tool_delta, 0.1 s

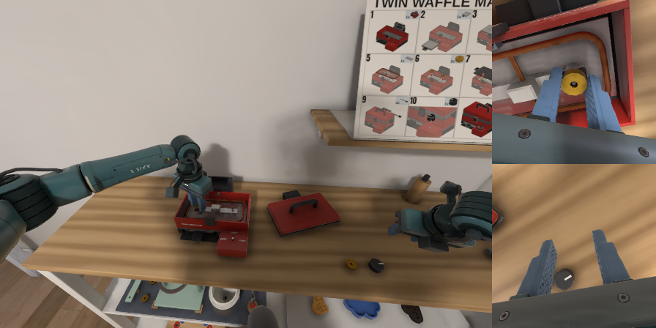R 404 421 281, 14 89 44, 94 1 -34, 40. L -153 453 407, 1 100 1, -85 1 53, 26. Base. Head 4 36. Camera 522, 0 58 81, 100 0 0

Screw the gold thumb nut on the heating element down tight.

R500500500 L498499499500500499498 B500500500 E500501
